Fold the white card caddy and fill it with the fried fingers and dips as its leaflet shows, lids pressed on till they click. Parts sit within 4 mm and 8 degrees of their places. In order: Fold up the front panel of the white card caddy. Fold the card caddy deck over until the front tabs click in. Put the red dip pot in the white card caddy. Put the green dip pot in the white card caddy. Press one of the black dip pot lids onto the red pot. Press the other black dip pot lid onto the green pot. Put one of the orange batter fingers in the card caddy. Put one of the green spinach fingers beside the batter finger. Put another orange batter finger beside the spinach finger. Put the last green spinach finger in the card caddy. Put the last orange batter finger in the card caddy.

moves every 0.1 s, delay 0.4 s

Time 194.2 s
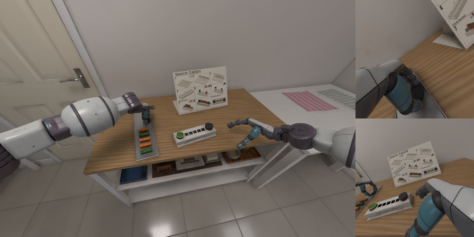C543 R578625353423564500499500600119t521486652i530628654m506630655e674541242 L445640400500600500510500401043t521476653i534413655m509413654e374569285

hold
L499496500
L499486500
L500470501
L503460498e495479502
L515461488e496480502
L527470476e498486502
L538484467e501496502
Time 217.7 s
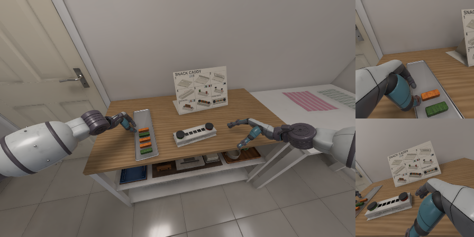C543 R578625353423564500499500600119t521486652i530628654m506630655e674541241 L431635376542590514532500405013t521465653i523419655m508446593e349574249

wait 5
L506507498
L513513497500499500500
L518515499
L516509503
L511505503
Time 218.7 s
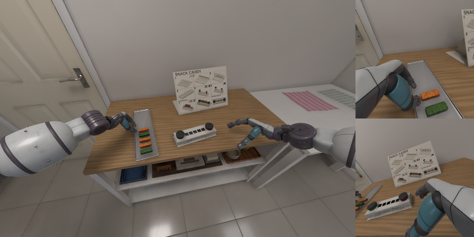C543 R578625353423564500499500600119t521486652i530628654m506630655e674541241 L431635376541590514532500405013t521465653i523419655m508446593e349574249

hold
hold
Lt500497500i500501500
Lt500494500i501504500
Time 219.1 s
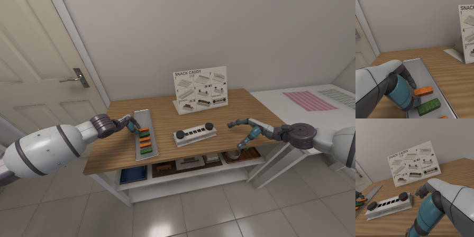C543 R578625353424564500499500600119t521486652i530628654m506630655e674541241 L438640375541590514533500406013t521465653i523419655m508446593e352578251

Lt500494500
Lt500495500i501504500
Lt499500500i500504500
Lt500499500i499500500m500500499
L500500500t500499499
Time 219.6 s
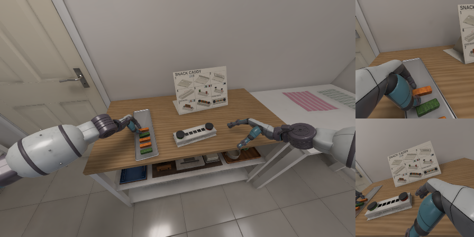C543 R578625353423564500499500600119t521486652i530628654m506630655e674541241 L438640376541590514533500406010t522463653i523420655m508446593e352579252

Lm500500498
Lt500497499i500501499
Lt500498500
Li500502500m500500499
hold
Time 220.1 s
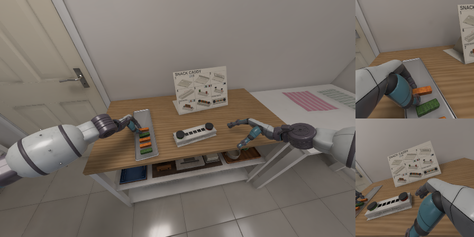C543 R578625353423564500499500600119t521486652i530628654m506630655e674541241 L438640376541590514533500406007t522460654i523422655m509446592e352579252

hold
hold
hold
hold
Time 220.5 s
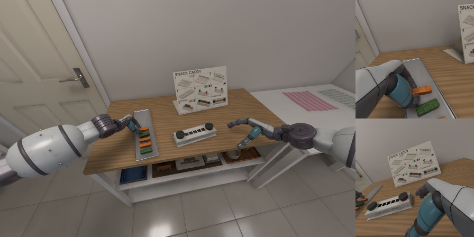C543 R578625353423564500499500600119t521486652i530628654m506630655e674541241 L438640376541590514533500406006t522460653i523422654m509446591e352579252

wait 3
L500499500
L502491500e499494502
L504482501e499490504
L509474503e500489508
L513472504e502490511
L515471505e503490512
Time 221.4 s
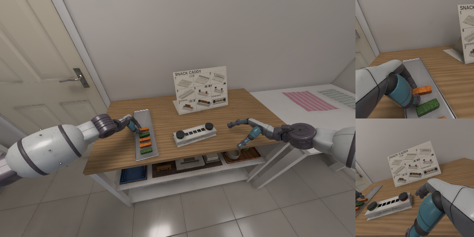C543 R578625353423564500499500600119t521486652i530628654m506630655e674541241 L438640376541590514533500406006t522460653i523422655m509446590e352579252

L513473504e503490511
L508483503
L503494501
hold
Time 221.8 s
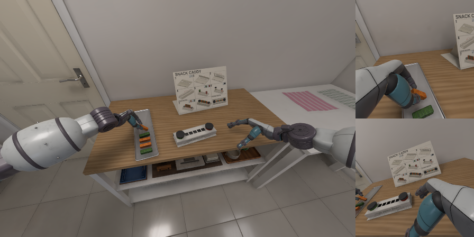C543 R578625353423564500499500600119t521486652i530628654m506630655e674541242 L442629377541590515533500406006t522460653i523422655m509446590e352575255

hold
Li500502499
hold
hold
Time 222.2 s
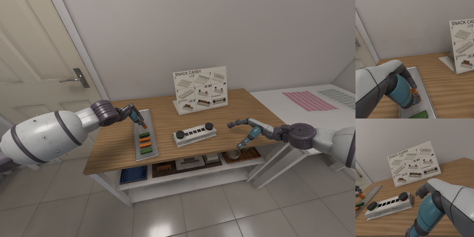C543 R578625353423564500499500600119t521486652i530628654m506630655e674541241 L445624378541590514533500406005t522459653i523422655m509446590e353573258

Li500501500
L501494500t500495499i501503500m500500499
L505481500t500494498i501505499m500500496
L516473500500500501500
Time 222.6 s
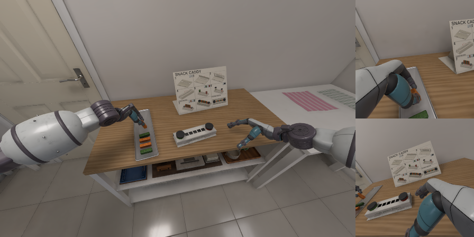C543 R578625353423564500499500600119t521486652i530628654m506630655e674541241 L445624378541590514533500406005t522459653i524423654m509446590e353573258

L535476499499499503500i500506498m500500496e514493526
L552486498498499504500t501494499m500500496e523498536
L560494499498499504500m500500496e531502542
L562500498498499504500i501506499m500500496e536505542
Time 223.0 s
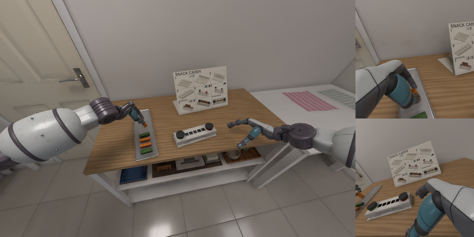C543 R578625353423564500499500600119t521486652i530628654m506630655e674541241 L446619378541590515533500406004t521459653i524423655m509445588e354572258

L562500498499499504500e540504543
L561498498499499504500e543503542
L562500498499499504500e545502541
L562500498499499505500e549501540
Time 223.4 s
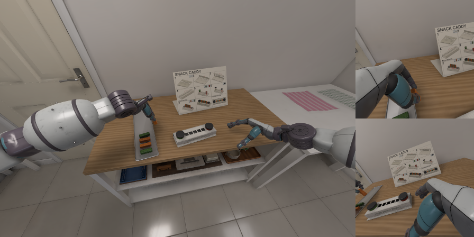C543 R578625353423564500499500600119t521486652i530628654m506630655e674541241 L466614377537592513534499406004t521459653i524423655m509445583e361571271

L561500498498499505500e552501538
L561499498498499504500e554499535
L561500498499499504500e556498533
L561500498499499504500e558497530
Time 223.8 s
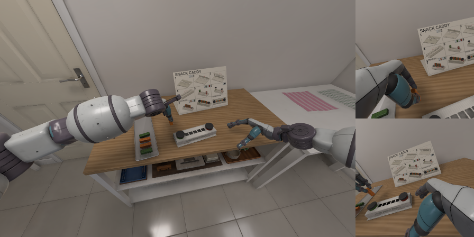C543 R578625353424564500499500600119t521486652i530628654m506630655e674541242 L491614376532594512536500407004t521459653i524423655m509445581e378572288

L561500498499499504500e561497527
L556499499499499504500e557496522
L546500499499499503500e548497516
L531500499500499502500
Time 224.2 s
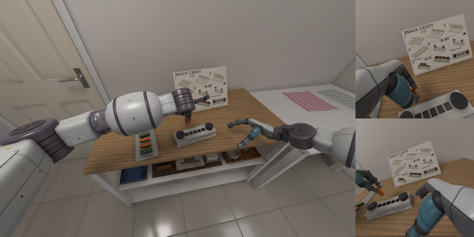C543 R578625353424564500499500600119t521486652i530628654m506630655e674541242 L516614375526596510537500407004t521459653i524423655m509445581e400572302

L515499499
hold
hold
hold
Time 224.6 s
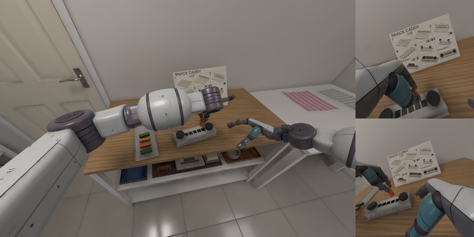C543 R578625353423564500499500600119t521486652i530628654m506630655e673541241 L537614374521597509539500408004t521459653i524423655m509445581e422571311

hold
hold
hold
hold
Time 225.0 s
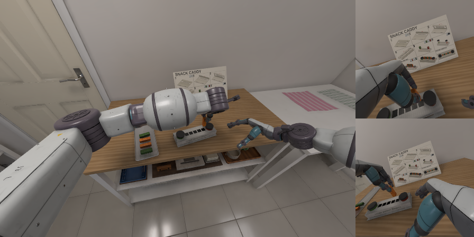C543 R578625353424564500499500600119t521486652i530628654m506630655e674541241 L539614374521597509539500408004t521459653i524423655m509445581e427571312

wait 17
L502504500499499504500
L504510499499497507500
L504517499500498506500
L502522499
